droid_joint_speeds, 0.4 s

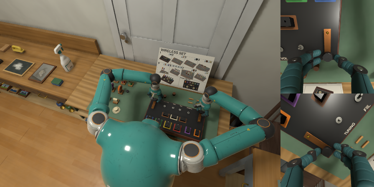R joints 90 76 -85 111 -87 73 -165, 438 -273 102, 0 0 -100, 78 62 0, 31, tips 0 -25 146, 12 24 147, -12 24 147. L joints 92 44 -77 103 -93 84 166, 435 62 106, 1 1 -100, 5 100 1, 32, tips 0 25 146, 12 -24 146, -12 -24 146. Torso joints 471. Base. Camera -171 -143 1118, 50 27 -82, 36 -93 -8

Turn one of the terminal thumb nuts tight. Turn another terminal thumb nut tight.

[0.00, 0.00, 0.00, 0.00, 0.00, 0.00, 0.00, 0.85, 0.000, 0.016, 0.001, 0.000, -0.015, 0.000, 0.000, -0.013, 0.000, 0.00, 0.00, 0.00, 0.00, 0.00, 0.00, 0.00, 0.83, 0.000, -0.017, 0.000, 0.000, 0.010, 0.000, 0.000, 0.012, 0.000, 0.000, 0.000, 0.000, 0.000]
